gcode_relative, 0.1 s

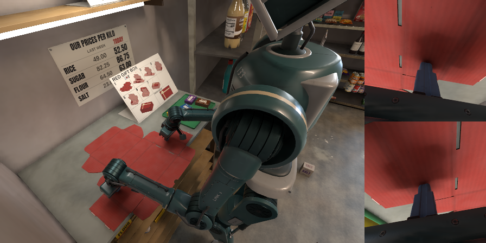R 449 -5 17, 35 -4 -93, 12 99 0, 0. L 491 329 18, 36 -4 -93, 12 99 1, 0. Base. Camera 51 514 698, 37 -65 -66, -89 -46 -5

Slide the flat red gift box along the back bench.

T1 G91 G1 X3.9 Y-4.0 Z16.0 A2.5 B0.2 C0.0 S0.3
T2 G91 G1 X-6.7 Y-3.2 Z13.1 A0.0 B0.0 C0.0 S0.4
